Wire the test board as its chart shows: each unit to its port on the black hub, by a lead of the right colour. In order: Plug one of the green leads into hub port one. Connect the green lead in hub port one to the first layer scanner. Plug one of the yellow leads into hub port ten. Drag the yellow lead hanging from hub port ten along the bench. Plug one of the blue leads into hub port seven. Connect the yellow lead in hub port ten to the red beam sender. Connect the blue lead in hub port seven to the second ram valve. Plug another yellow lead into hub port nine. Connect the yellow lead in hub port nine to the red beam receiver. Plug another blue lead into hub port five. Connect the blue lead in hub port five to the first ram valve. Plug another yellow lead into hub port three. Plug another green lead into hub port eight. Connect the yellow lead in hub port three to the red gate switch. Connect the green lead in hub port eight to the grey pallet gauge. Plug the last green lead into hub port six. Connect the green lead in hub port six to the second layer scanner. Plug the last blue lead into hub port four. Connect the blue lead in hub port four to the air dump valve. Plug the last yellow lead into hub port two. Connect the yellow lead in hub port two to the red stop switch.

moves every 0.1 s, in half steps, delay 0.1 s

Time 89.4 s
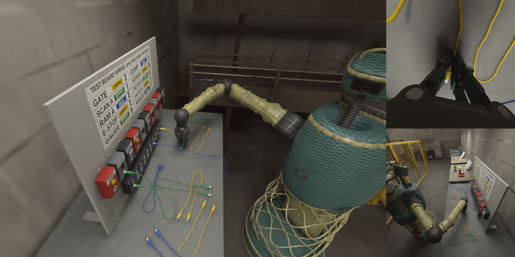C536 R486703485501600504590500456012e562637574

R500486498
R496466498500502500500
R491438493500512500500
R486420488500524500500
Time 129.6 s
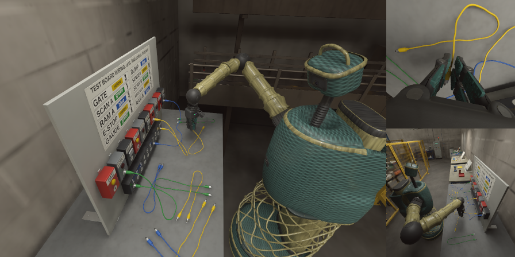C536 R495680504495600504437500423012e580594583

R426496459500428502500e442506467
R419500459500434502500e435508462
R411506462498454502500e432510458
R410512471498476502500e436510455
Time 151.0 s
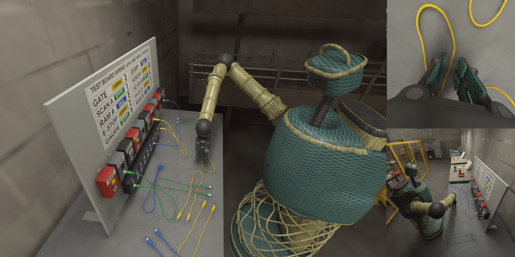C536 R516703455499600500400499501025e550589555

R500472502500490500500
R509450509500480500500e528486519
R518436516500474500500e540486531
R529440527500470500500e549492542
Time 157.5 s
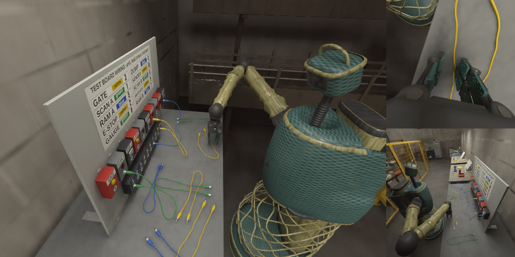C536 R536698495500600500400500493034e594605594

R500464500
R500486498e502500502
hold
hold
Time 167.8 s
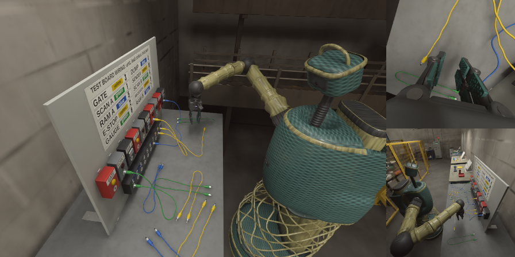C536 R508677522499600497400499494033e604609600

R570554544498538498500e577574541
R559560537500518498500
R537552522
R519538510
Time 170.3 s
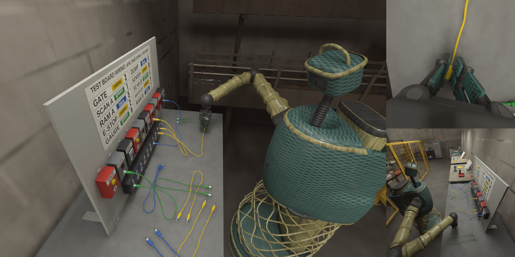C536 R523703532499600496402500520012e617625607

hold
hold
hold
R498486498
R491468495
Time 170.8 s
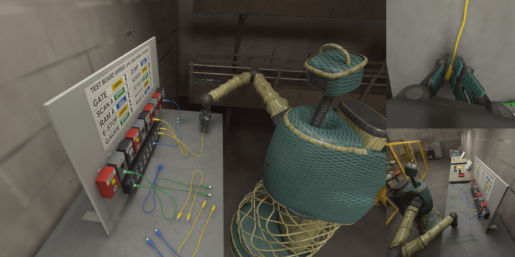C536 R523702532499600496402500520012e617625607

R473446489500494500500e479472490
R456432483500484500500e462454482
R445428478500464500500e451442476
R443432479500444500500e446444472
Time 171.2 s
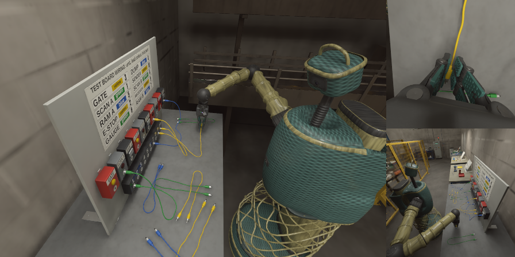C536 R514688529499600495400499505012e610616603

R445438478500434500500e446454472
R449440480500432500500e450460472
R451440480500430500500e452464472
R449442480500430500500e452468472
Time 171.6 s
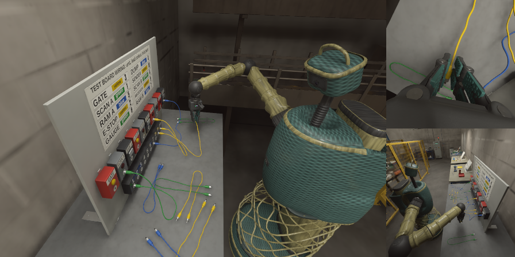C536 R502674524502600496411500454012e598606597

R447444482500432500500e454470471
R448444484500430502500e454472469
R449444482500430502500e454474469
R447444482500432500500e452476468
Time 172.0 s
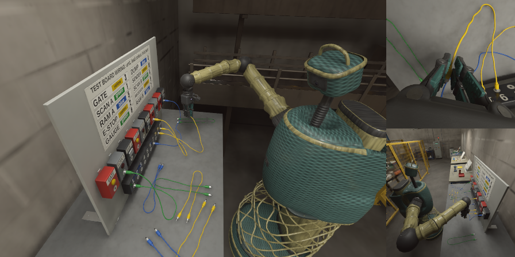C536 R491662521504600497447500415012e588600590

R438444483500434500500e449474462
R430444484500440502500e445476458
R424448485500460502500e442478455
R422458489500482502500e444480454
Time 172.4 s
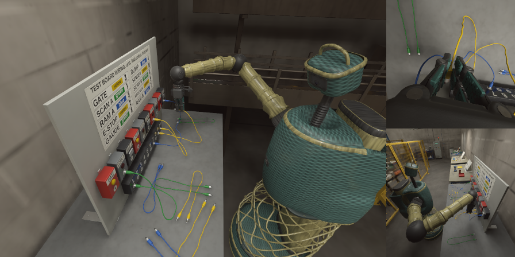C536 R476650517505600499487499401012e575595580

R437476494502494502500e457488463
R458490499
R480496500500500502500
R494498501
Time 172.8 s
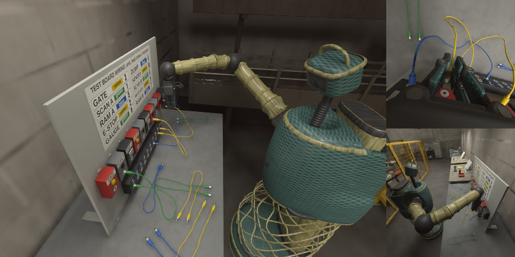C536 R465646517504600499490500401012e568593574

hold
hold
hold
hold
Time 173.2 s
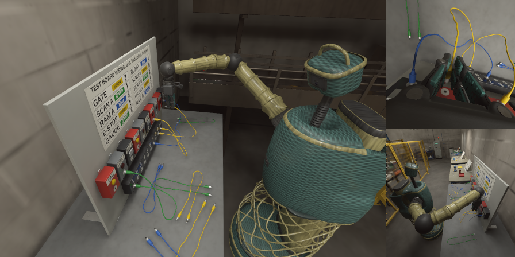C536 R465646517504600499490500401012e568593574

hold
hold
hold
hold
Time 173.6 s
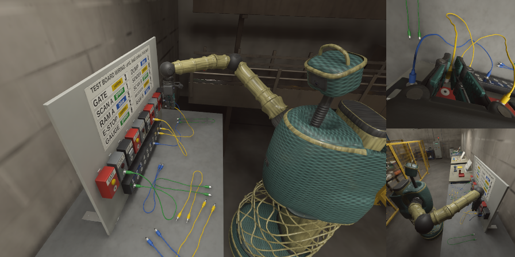C536 R465646517504600499490500401012e568593575

hold
hold
hold
hold
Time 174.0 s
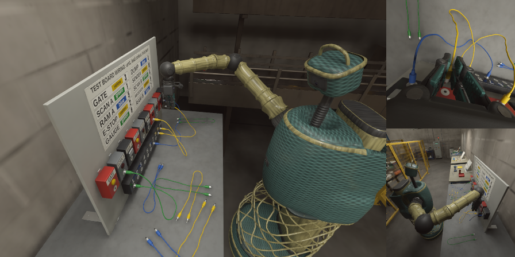C536 R465646517504600499490500401012e568593574

hold
hold
hold
hold
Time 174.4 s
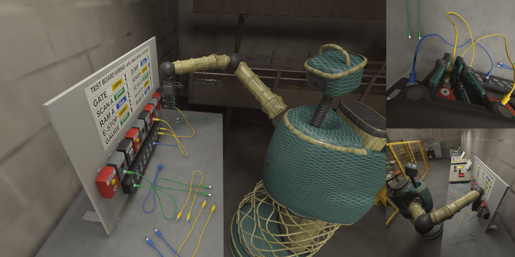C536 R465646517504600499490500401012e568593575

hold
hold
hold
R487496493
R476492489
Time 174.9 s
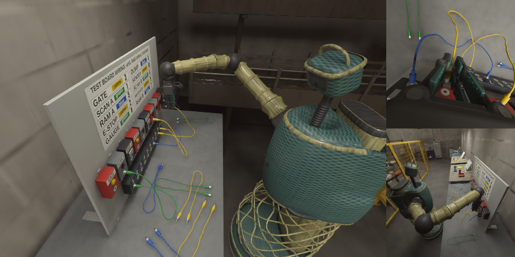C536 R465646517504600499490500401012e567593574

R475494491
R479498496
R482500502
R482500502
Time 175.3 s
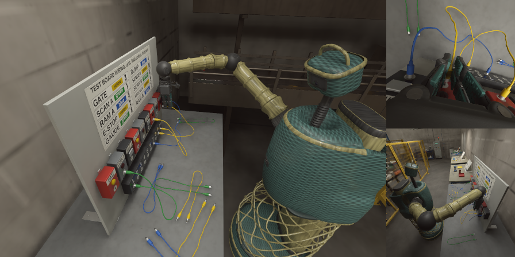C536 R460645516504600499490500401012e564592570

R482500500
R480500500e487506493
R482500502
hold
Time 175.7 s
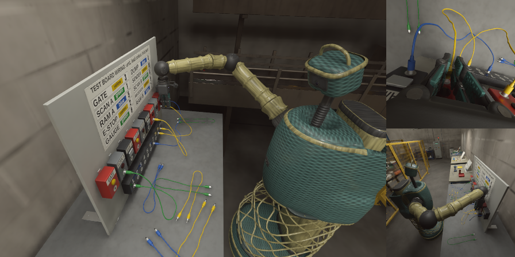C536 R457645516505600499490500401012e562593569

hold
hold
hold
hold
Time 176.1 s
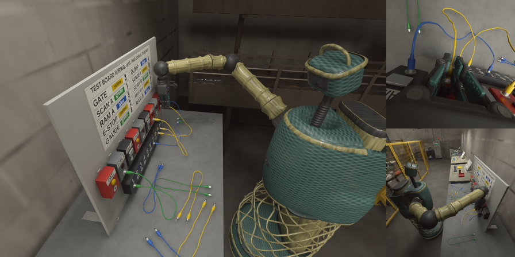C536 R457645516505600499490500401012e562593569

R498498498
R502498498
R504498498
hold
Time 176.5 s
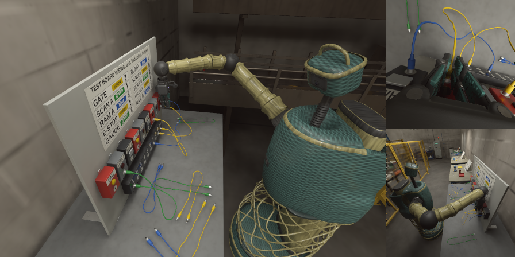C536 R457646516504600499490500401012e562593570

hold
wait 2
R504498498500500500521
hold
hold
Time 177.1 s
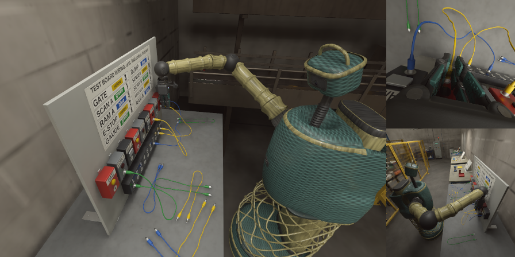C536 R458645516504600499489500401030e563592570

hold
hold
hold
R505482493
R512464486
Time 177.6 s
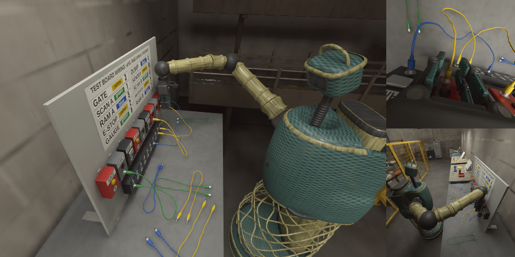C536 R458645516504600499489500401033e563592570

R528450462500502500500
R543448438500508500500e511472491
R550458417502524502500e513468488
R553478405500542504500e512462482
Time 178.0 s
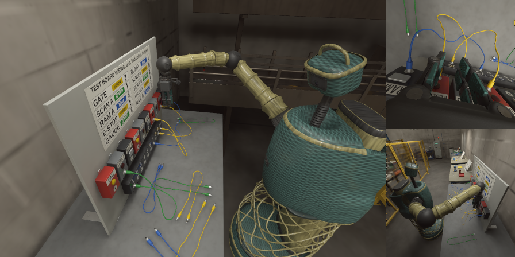C536 R465635506503600499484500401033e566585567

R551498401500554504500e509460477
R545514406502562504500e505462471
R535532409502566504500e496464464
R526544412502568504500e487464455
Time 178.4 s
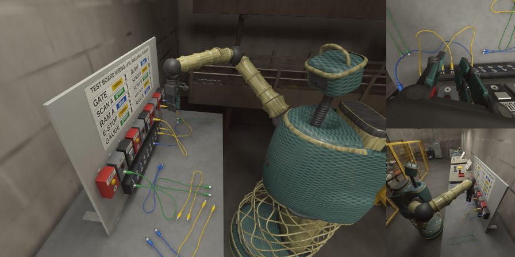C536 R476635485499600501445500417033e567576561

R516556415502568504500e477466446
R507564421502566504500e470470439
R498572430502566502500e464476432
R488580437504566502500e457482427
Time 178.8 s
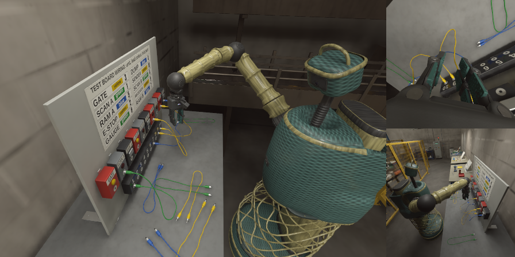C536 R478648467498600504411500455033e561569547

R477586444504566502500e450490423
R470588449504564502500e446500422
R462594456504554502500e441514425
R455600463504542502500e437528431
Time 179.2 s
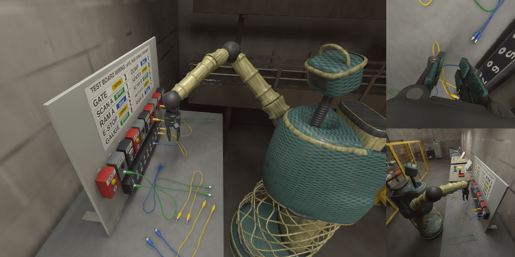C536 R473667455501600509400500503033e548569529

R452598472502524502500e439540445
R455590479500510502500e447546462
R469568490e463538478
R481546494
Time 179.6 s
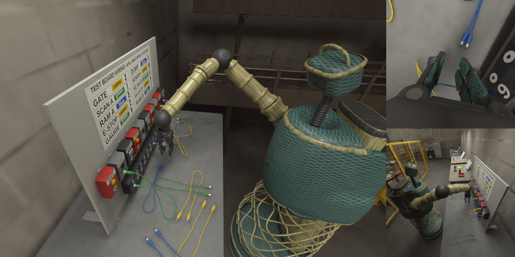C536 R464688449502599510402500519033e537578519

R492522499
hold
hold
hold
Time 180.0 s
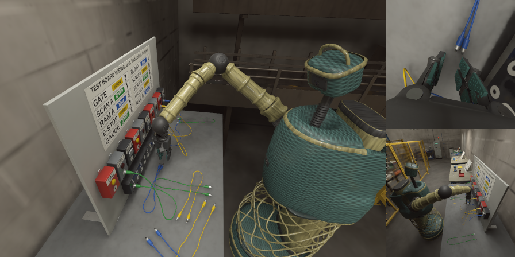C536 R462692449501599510402500519033e536580519

R503518512500502500487
R509534521
R506542515500502500500e493518513
R502538504
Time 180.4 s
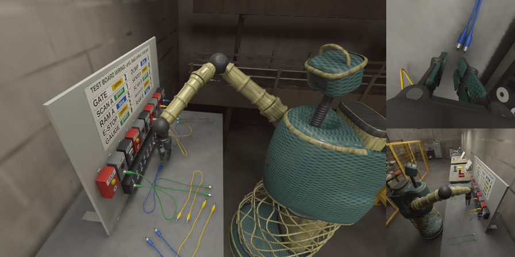C536 R463697451502600510402500520020e535582520

R500526496
R499510492
R498502484
R495500478
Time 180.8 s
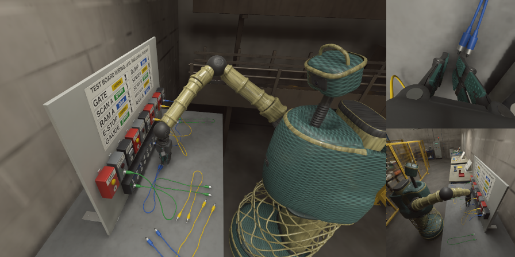C536 R463702450502599510402499520020e533583518

R496500484
hold
hold
R500502500500500500480
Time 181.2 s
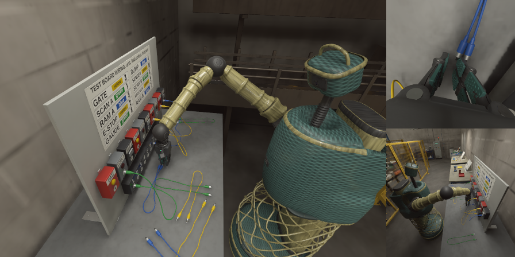C536 R462702448502599510402499520020e532583517

hold
hold
hold
hold
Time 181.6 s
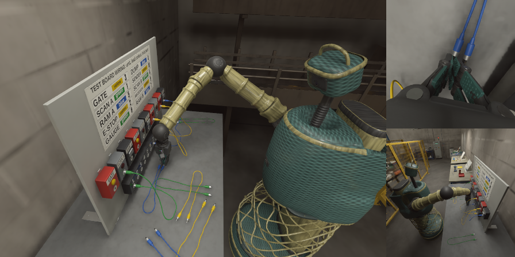C536 R462702448502599510402499520004e532584516

hold
hold
R516494498500502500500
R532490498500508500500e513484510
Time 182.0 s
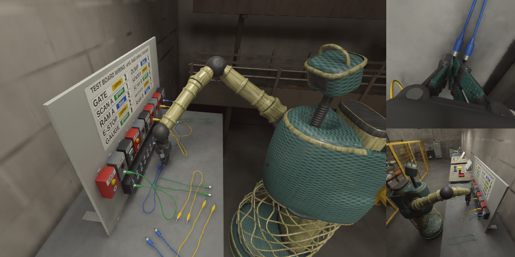C536 R462702448502599510402500521004e533583517

R548490496500528500500e520470502
R558494495500548500500e530440464
R558498493500552498500e536420431
R553498492500548498500e542412400
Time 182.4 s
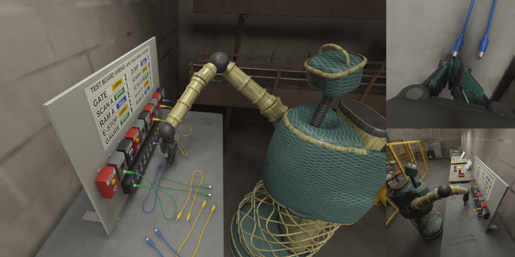C536 R473701447504600509410499545004e539571510

R546500494500538500500e542424396
R538504497500520500500e532452430
R528504499500506500520e518476466
R512502501
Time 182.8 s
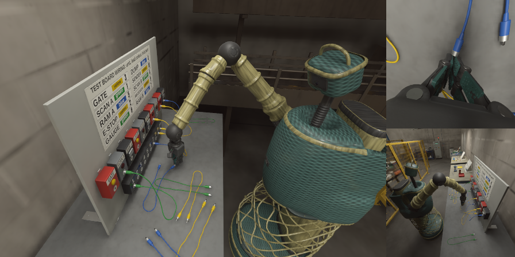C536 R483702446506600507423499564004e546559494

R502500500
hold
R500500500
hold
